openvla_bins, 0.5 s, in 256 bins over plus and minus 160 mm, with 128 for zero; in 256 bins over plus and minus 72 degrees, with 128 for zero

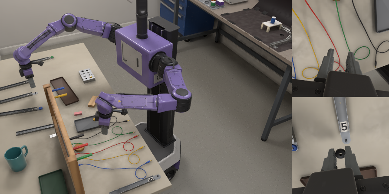R -695 -75 1807, 6 81 58, -44 -50 74, 21. L -199 158 1441, -11 66 74, 5 -74 67, 28. Base. Camera 1169, 0 -77 -64

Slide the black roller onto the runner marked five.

124 134 134 132 126 130 29 145 149 111 119 126 117 75 128 128 128
